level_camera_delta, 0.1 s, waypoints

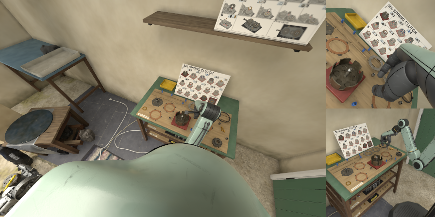R 225 629 407, 2 100 3, 21 -3 98, 11, tips 19 35 149, 21 77 150, 8 53 89, -13 48 80. Base. Camera 834, 0 81 59, 100 0 0

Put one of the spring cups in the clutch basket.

R486508486498525501501t500500500i500501500m500500499r500500501 B500500499
